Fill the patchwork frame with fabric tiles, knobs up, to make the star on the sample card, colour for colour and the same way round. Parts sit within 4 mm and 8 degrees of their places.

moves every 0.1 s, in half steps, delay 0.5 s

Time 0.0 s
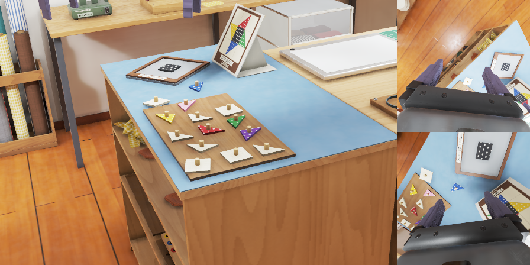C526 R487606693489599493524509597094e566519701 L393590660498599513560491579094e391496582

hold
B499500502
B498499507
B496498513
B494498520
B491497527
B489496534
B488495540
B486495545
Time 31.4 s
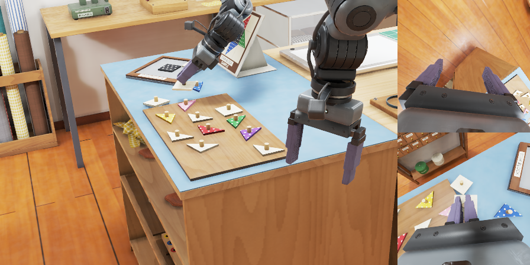C526 R475643650430571509509496599010e518538706 L542620458487599498421491561094e620526455

R480502600500518502500
R485508593500516502500
R486512581502514500500e504488507
R489518555502510500500
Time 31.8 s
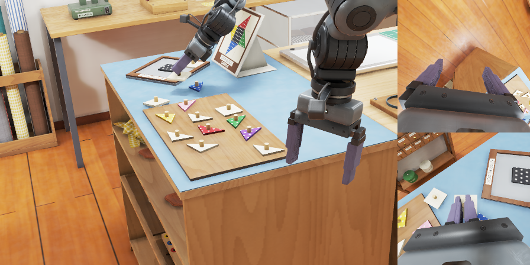C526 R471643673432570519522496597010e524532715 L542619457487599498421491561094e620526455

R492520530
R499514513500502500500
hold
R500500500
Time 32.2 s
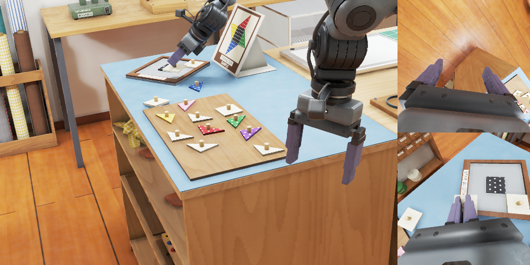C526 R467644695434570528535495594010e526528719 L542620458487599498421491561094e620526455

hold
R500502500
R500508500
R500516498
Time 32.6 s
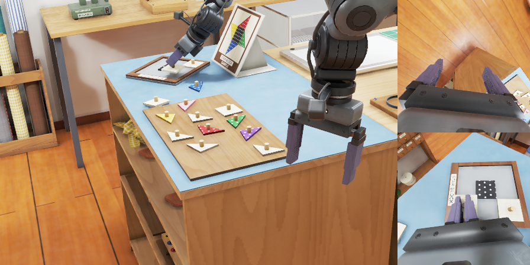C526 R466647701435570531538495592010e526529718 L542620457487599498421491561094e620526455

R500518498
R500514500
R500512500
R500510500
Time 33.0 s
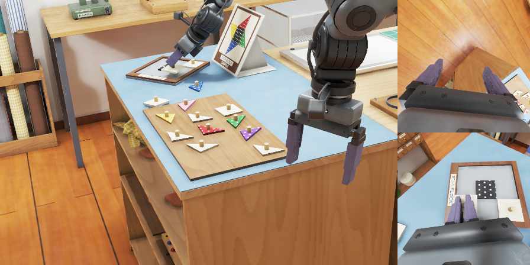C526 R465648701435570531538495592010e526530717 L542620458487599498421491561094e620526455

R500508498
R501506496
R502506498496500499500
R500506500493500497500
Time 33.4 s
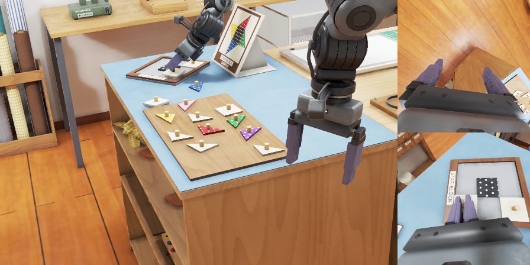C526 R465652701435570531538495592010e525533716 L542620458487599498421491561094e620526455

R500506500491500498500
R500506500494500499500
hold
hold
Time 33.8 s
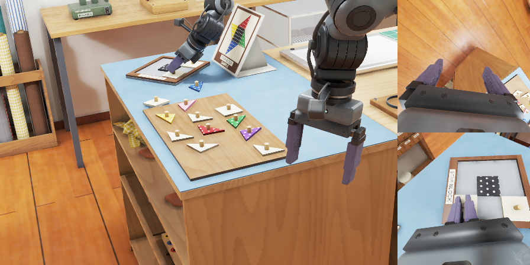C526 R466653701435570530538496592010e525534715 L542620458487599498421491561094e620526455

R500504498500500498510
R500504498500500498508
R500502498500500500500
hold
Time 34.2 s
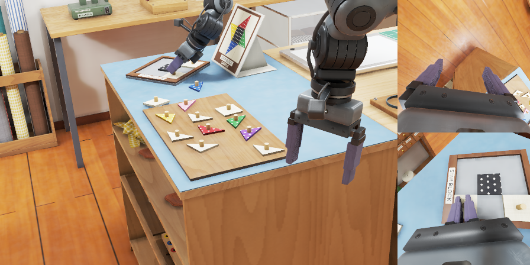C526 R466654701436572527538500593010e526533716 L542620458487599498421491561094e620526455

R500502500
hold
hold
hold
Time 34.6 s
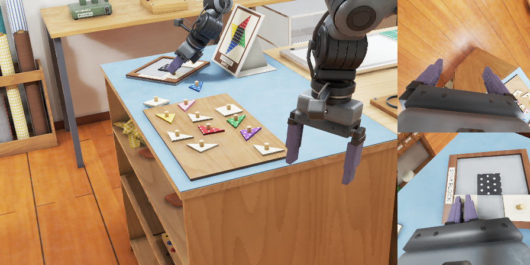C526 R466654701436572526538500593017e526533716 L542620458487599498421491561094e620526455

R500486500
R499470496
R497456474
R494454444500498502517
R493466418500496502500
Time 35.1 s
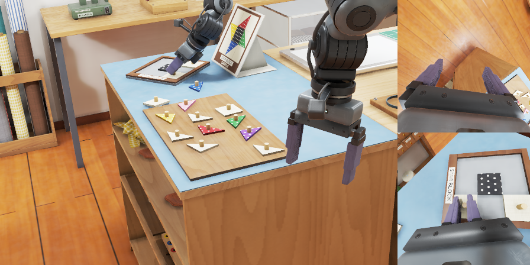C526 R466654701436572526538500593018e526533716 L542620458487599498421491561094e620526455

R493482401500494502500
R491490391501494504500e470528464
R491496391501496504500
R489500392501496504500
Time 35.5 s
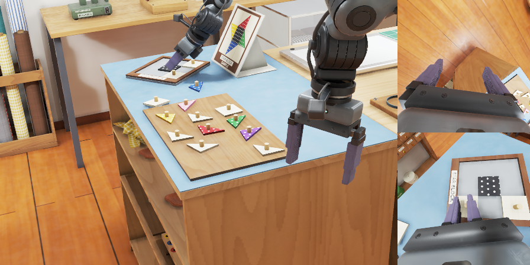C526 R465647697436572526538500593018e526529718 L542620458487599498421491561094e620526455

R492502395500494502500
R493500401500494502500
R493502411500496502500
R494506432500498502500
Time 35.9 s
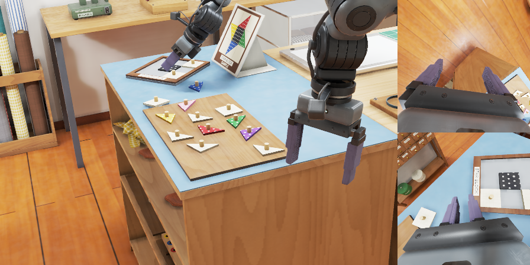C526 R463643675433570524534500594036e520534711 L542619458487599498421491561094e620526455

R496508454500498502500
R499506478
hold
hold
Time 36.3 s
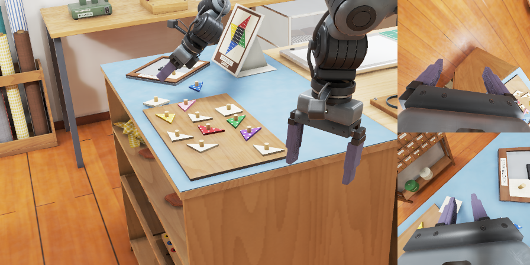C526 R461643652431569522530500595035e515542700 L542620458487599498421491561094e620526455

hold
R493510504498500498500
R483522508493500497500
R480530510491500496500
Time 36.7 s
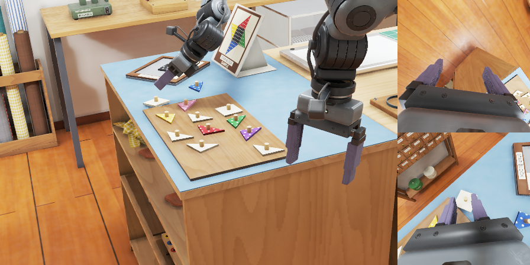C526 R461645643430568521529500596035e514545696 L542619457487599498421491561094e620526455

R480534510491500496500
R481532508491500496500
R485526505491500496500
R490516502
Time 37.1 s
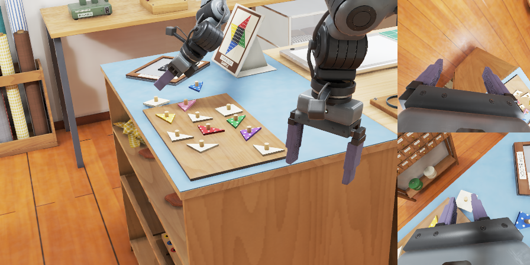C526 R459646644430569520529501596035e514546696 L542620457487599498421491561094e620526455

R494510501
hold
hold
R500500500500500500464
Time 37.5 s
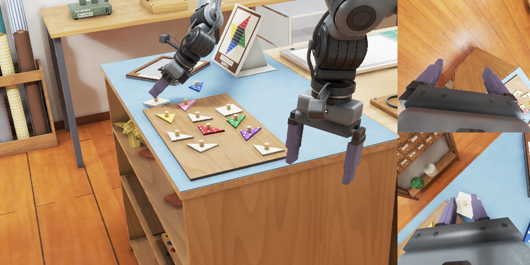C526 R455653646433572515530507595035e516548695 L542619457487599498421491561094e620526455

hold
hold
hold
hold
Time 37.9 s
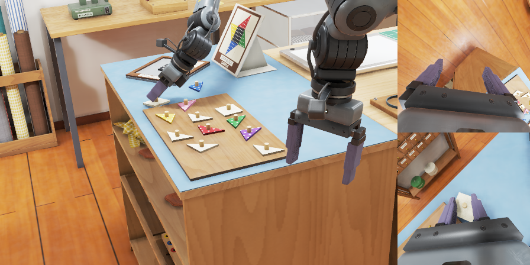C526 R454655646433573514530508595035e516549695 L542620458487599498421491561094e620526455

hold
hold
hold
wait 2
R500488500
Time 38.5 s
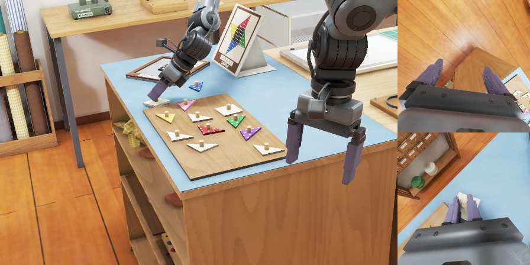C526 R454655646433573514530508595011e516549695 L542620458487599498421491561094e620526455

R499474504
R496462519500498500500
R491454537502496500500
R486460558504494499500
R483474575504492499500
R485486583504490499500
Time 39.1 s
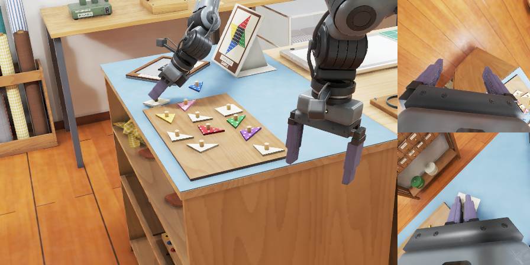C526 R454653646433573514529508595011e516547696 L542619457487599498421491561094e620526455

R483490583502490500500
R481494584502492500500
R481498586504492501500
R483500585504492501500
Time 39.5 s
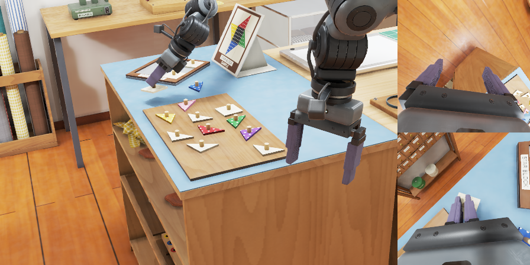C526 R452645656433573513526506596011e518538706 L542619457487599498421491561094e620526455

R483500585504492499500
R483500585502490500500e508478517
R483500585502490500500
R483502583504492501500
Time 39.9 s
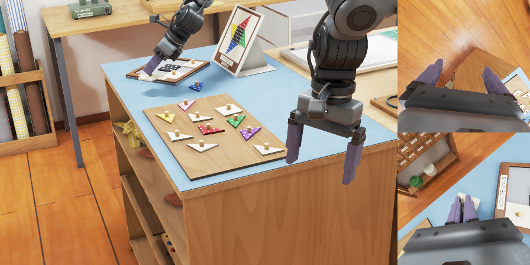C526 R448643675432573510519504598011e522531714 L542620458487599498421491561094e620526455

R485506581504492501500
R485508575502492500500
R487510566502494500500
R491518545502496500500
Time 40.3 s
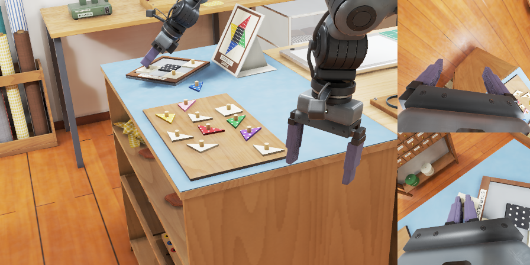C526 R444643694432573507512502599011e524527717 L542620458487599498421491561094e620526455

R497522523
R500514508
hold
hold
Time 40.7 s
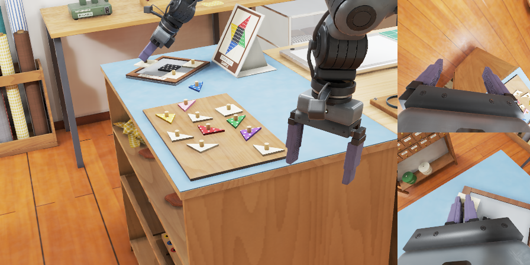C526 R441644712431572505506499600011e525528718 L542620458487599498421491561094e620526455

hold
R500508498
R498516498502498500500
R500518498
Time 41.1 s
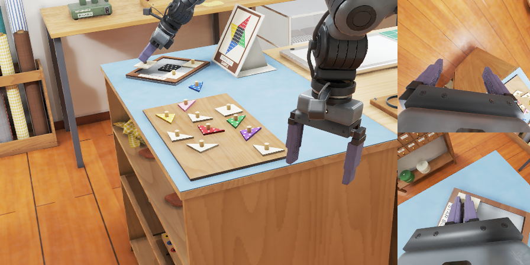C526 R440648716431573504505499600011e525530716 L542619457487599498421491561094e620526455

R500514502
R500512502
R500510500
R498508498
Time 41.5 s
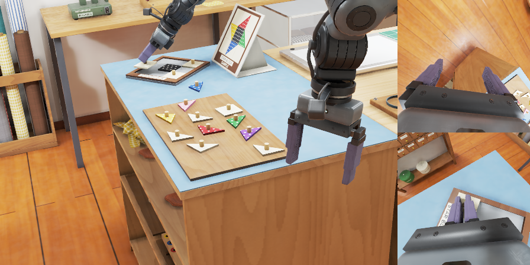C526 R440649716431573504505499600011e524532715 L542620458487599498421491561094e620526455

R496506499
R498506498499500504500
R500506500498500509500
R500506500500500508500
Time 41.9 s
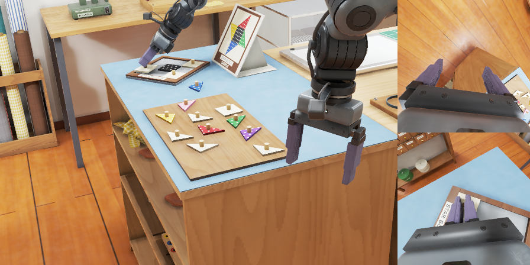C526 R440652716431573504504498600011e524535713 L542620458487599498421491561094e620526455

R500504500499500506500
hold
hold
R500502500500500500510
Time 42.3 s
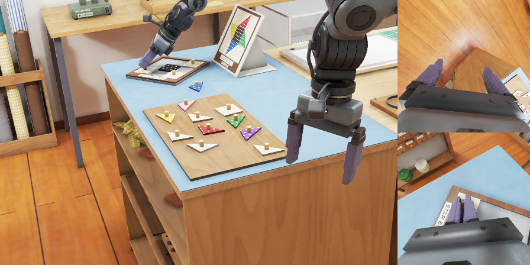C526 R440653716430571504504499600011e524537712 L542620458487599498421491561094e620526455

R500502500500500500508
hold
hold
hold
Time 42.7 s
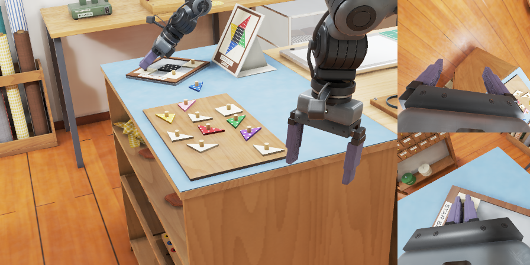C526 R440654716427568503504500600011e524538712 L542620458487599498421491561094e620526455

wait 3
R500486500
R501470496
R514458481500498500500
R530456461500496498517
R547466441500494498500
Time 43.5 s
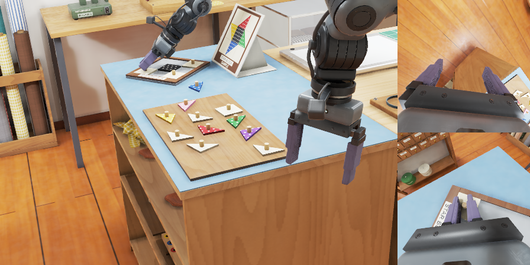C526 R440654716427569503504500600019e524539712 L542620458487599498421491561094e620526455

R558480426500492500500
R563492419500490500500
R563498419500490498500e503494503
R563500421500490498500
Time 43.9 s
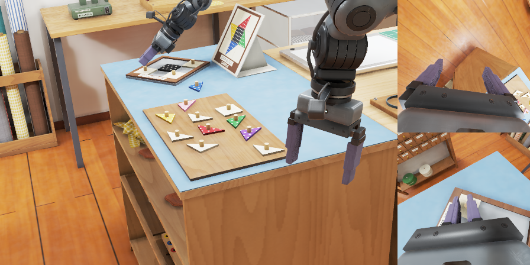C526 R442647713427569503503499600019e526530718 L542620458487599498421491561094e620526455

R563502419498490500500
R564504419500490500500
R563502419500492498500
R561500420500492498500
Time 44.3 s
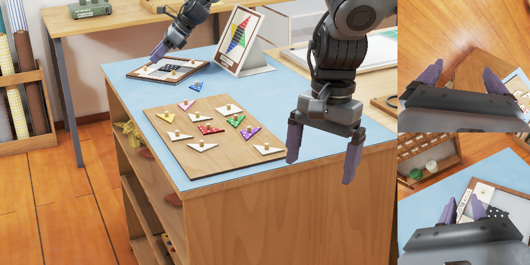C526 R455643697428569498497499600036e529526721 L542620457487599498421491561094e620526455

R563502419500490500500
R564502419500490500500e492530481
R563500419500490498500
R559500420500492498500
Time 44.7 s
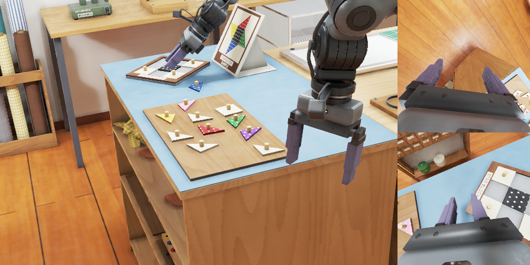C526 R469643679429570493490499599036e530528720 L542620457487599498421491561094e620526455

R563502421500492500500
R564502419500490500500
R563502419500490498500
R563500419500492498500e499554455
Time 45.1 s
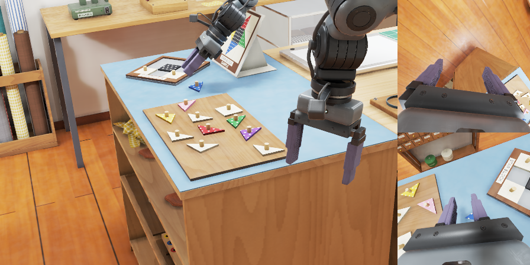C526 R483643661430571488483499598036e528535717 L542620458487599498421491561094e620526455

R561500422500492500500e502558451
R556502427500492500500e508554451
R550502438500492500500e511548457
R539500451500494500500e511536465
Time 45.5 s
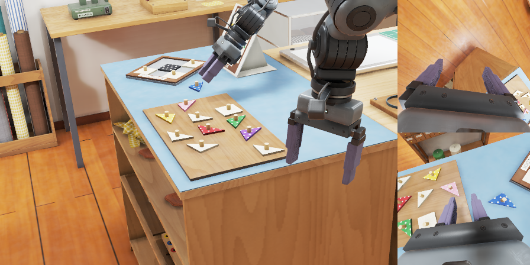C526 R497643643432571483476500597036e529545710 L542620457487599498421491561094e620526455

R527500466e509526474
R513500483500498500500
hold
hold
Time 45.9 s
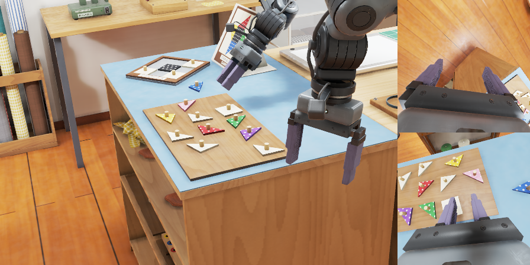C526 R510643626434572479470500595036e530557699 L542619457487599498421491561094e620526455

R500500500
R500502498
R493510497
R485522497
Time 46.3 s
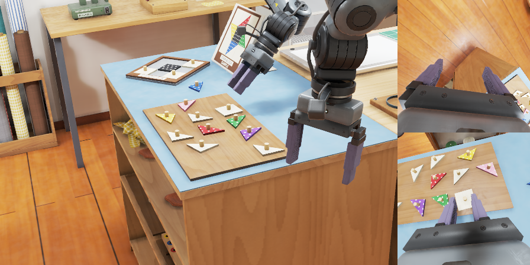C526 R515644619434572478467500595036e531561696 L542619457487599498421491561094e620526455

R480530494
R478532492
R480528492
R485524495
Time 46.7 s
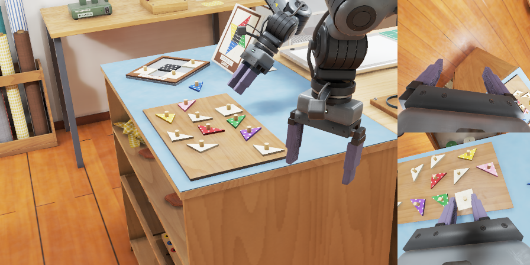C526 R514644619434572477467500595036e531561695 L542620458487599498421491561094e620526455

R491518496
R493510497
hold
hold
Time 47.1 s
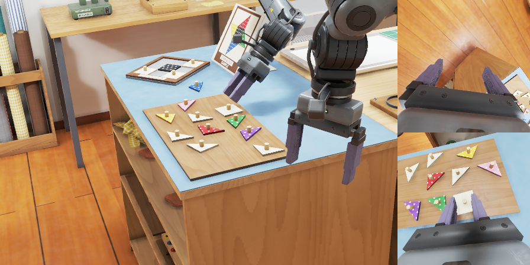C526 R510651618434572478467500595036e530561693 L542620457487599498421491561094e620526455

R500500500500500500464
hold
hold
hold
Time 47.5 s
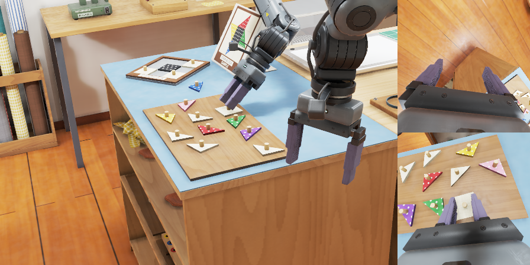C526 R508654617434572477467500595036e530562693 L542619457487599498421491561094e620526455

hold
hold
hold
hold
hold
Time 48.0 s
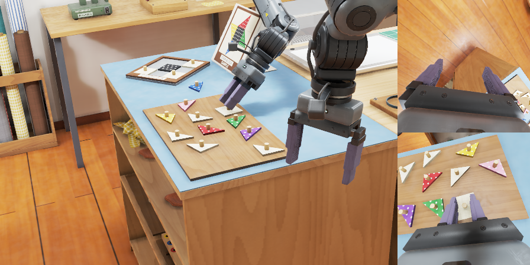C526 R508654617434572477467500595016e530562693 L542620458487599498421491561094e620526455

hold
R500488500
R499474504
R489462525500506500500
R479454547498512500500
R470462572498516500500e492456547
R461476588498520500500
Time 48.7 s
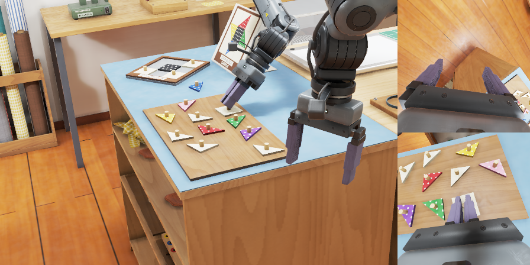C526 R508654617434572477467500595010e530562693 L542620457487599498421491561094e620526455

R457488595500522500500
R459496597500522500500
R460500599498522498500
R460500599498524498500
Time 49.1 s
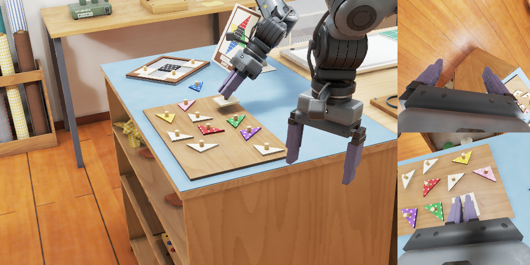C526 R505645625433572481473501596010e528555701 L542619457487599498421491561094e620526455

R460500599500524500500
R459500597500522500500
R459500597500522498500
R460498599500522498500e501454524
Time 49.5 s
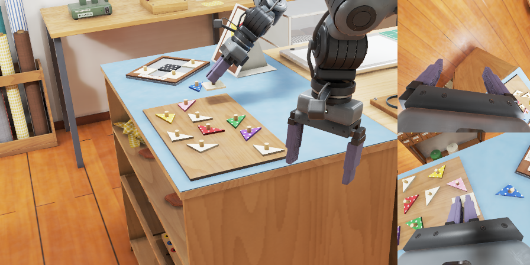C526 R496643646431572492489501599010e530544712 L542619457487599498421491561094e620526455

R459498597500522498500
R459500597498522498500
R461500596498522498500
R462500598500524498500
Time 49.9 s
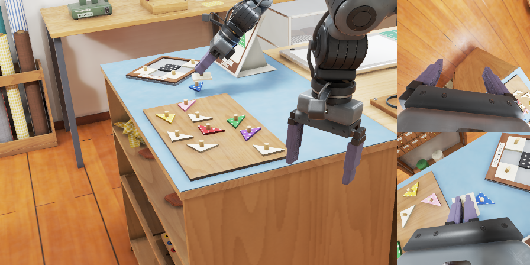C526 R487643668431572503507502600010e532534719 L542619457487599498421491561094e620526455

R459500597500524498500
R459500597500522498500
R461500596500522498500
R461500596500522498500
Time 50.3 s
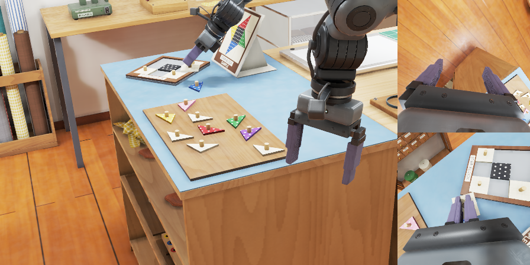C526 R478643690433573514524504597010e533525723 L542619458487599498421491561094e620526454

R461500596500522498500
R461502594500522498500
R465506587500520500500
R471512576500518500500
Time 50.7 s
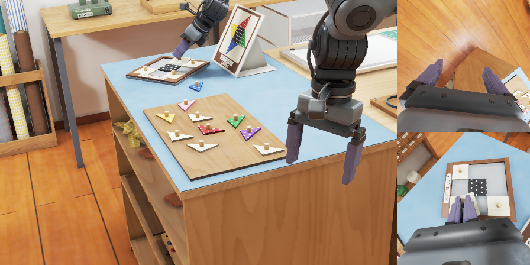C526 R469643712437574525541504591010e534522725 L542619458487599498421491561094e620526454

R478518552500514498500
R488522529500508498500
R494514511
hold
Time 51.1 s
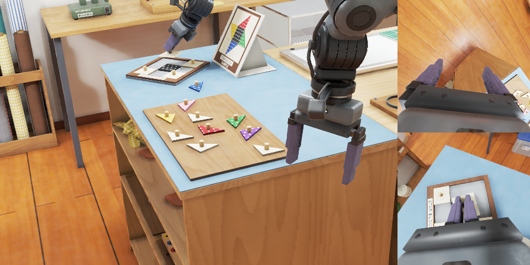C526 R461643733443575535556504583010e532523724 L542620458487599498421491561094e620526455

hold
R500500500
R500502500
R500510500e492504493
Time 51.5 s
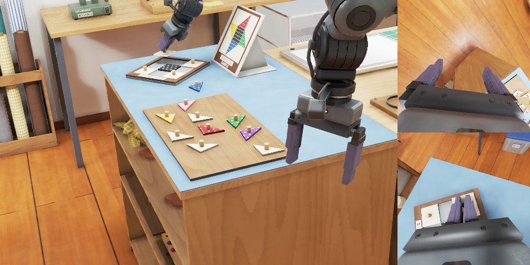C526 R457647743447575539563504578010e530527721 L542619457487599498421491561094e620526455

R500516500
R498516500
R500514502
R500512500
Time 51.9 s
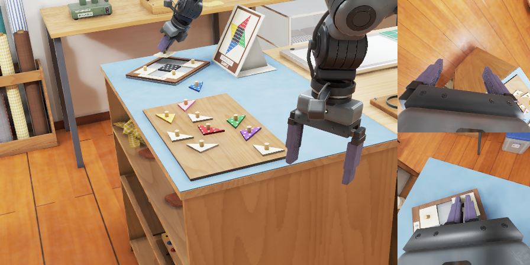C526 R457648743447575539563504578010e530527721 L542620458487599498421491561094e620526455

R500510502
R500508502
R500506502502500500500
R500506502504500501500
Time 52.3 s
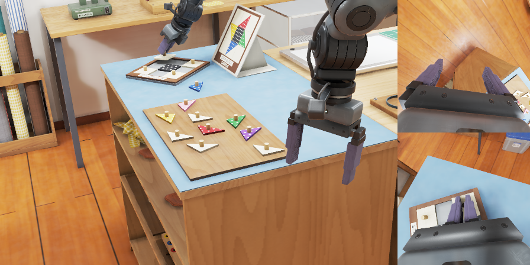C526 R457651743447575539562504578010e529530719 L542620458487599498421491561094e620526454

R500506500507500503500
R500506500509500502500
R500506500506500501500
hold
